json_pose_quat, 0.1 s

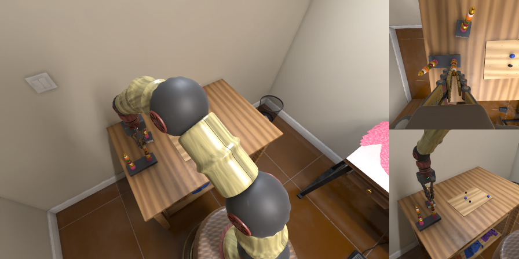R 555 356 213, 0 0 -100, 38 -93 0, 11. Base. Camera 50 183 977, 57 -11 -81, -18 -98 0
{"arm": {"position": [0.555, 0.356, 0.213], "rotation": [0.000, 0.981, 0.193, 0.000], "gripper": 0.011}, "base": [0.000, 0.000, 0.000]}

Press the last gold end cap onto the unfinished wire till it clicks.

{"arm": {"position": [0.555, 0.356, 0.212], "gripper": 0.000}}
